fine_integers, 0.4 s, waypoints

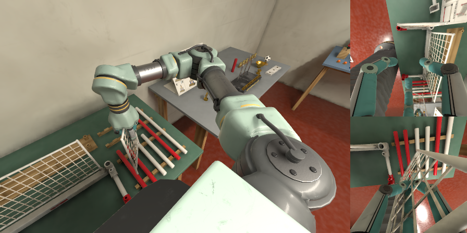R 432 -161 267, 0 0 -100, -61 -80 0, 0, tips 0 -5 146, 6 2 145, -5 3 147. L 405 330 399, 0 0 -100, 91 41 0, 55, tips 0 36 147, 31 -18 147, -31 -18 147. Base. Head -44 46. Camera 84 -55 715, 50 -48 -72, -69 -72 0
43227,-16104,26739,29758,-10040,13,0,0,-505,14596,565,225,14538,-456,254,14652,40490,33040,39883,-17085,-26338,10,5544,0,3556,14696,3110,-1795,14682,-3104,-1761,14664,0,0,0,-7683,8035

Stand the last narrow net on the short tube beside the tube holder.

42050,-4770,25695,31402,-2254,34,2425,0,1509,13273,-1746,-1063,12637,2164,-1205,12436,40488,33065,39873,-17091,-26343,23,5541,0,3563,14694,3106,-1812,14691,-3146,-1775,14670,3,4,2,-7678,8036
